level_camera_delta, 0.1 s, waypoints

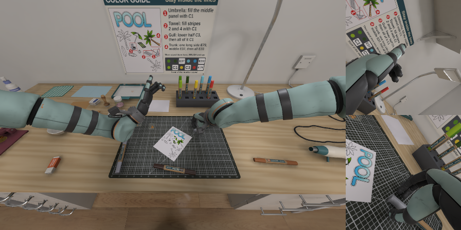R 110 411 339, -2 100 -1, -33 0 95, 30, tips 13 18 104, 20 60 105, 5 61 105. L -27 207 337, 89 -45 -5, 0 10 -100, 0, tips 54 -81 67, 19 -57 83, 4 -59 87. Base. Head 0 23. Camera 431, 0 69 72, 100 0 0

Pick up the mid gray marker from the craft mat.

R499482500500500500501t500500501i500500500m500501500 L487487497501501501500t500500500i500500500m500500500 B500500500 E503502
